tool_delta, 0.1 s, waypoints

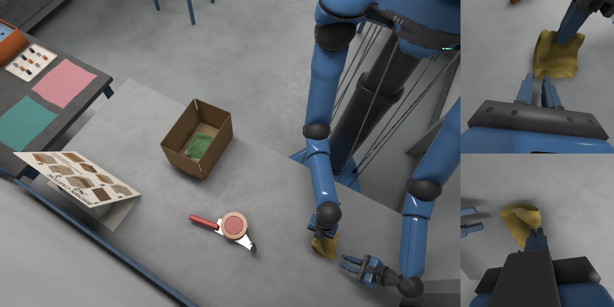R 288 1175 202, 6 99 -12, -89 10 44, 4. L 374 1180 100, -64 67 38, 49 -2 87, 22. Base. Camera 1239, -4 90 43, 100 5 0

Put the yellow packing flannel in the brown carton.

R500491488500500500496 L500501499 B499500500
